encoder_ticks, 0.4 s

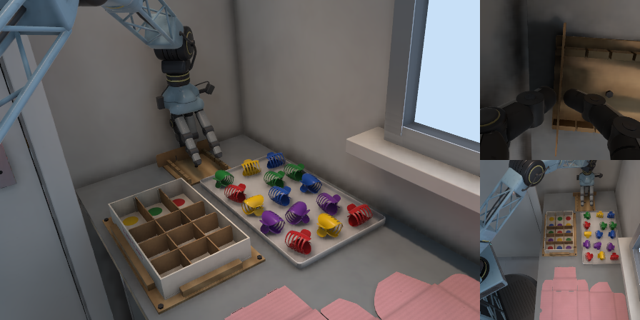R joints -15 58 4 63 -1 57 137, 892 267 51, 2 5 -100, -49 -87 -6, 7, tips 0 -16 176, 30 124 157, 0 14 178, -30 125 157. Torso joints 459. Base. Camera 47 -392 527, 77 45 -46, 47 -88 -8
1876,2708,2090,2765,2038,2695,3605,7,0,-16,176,30,124,157,0,14,178,-30,125,157,459,0,0,2048

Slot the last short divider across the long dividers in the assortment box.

1875,2713,2089,2762,2038,2694,3604,8,0,-16,176,30,125,157,0,14,178,-30,125,157,459,0,0,2048
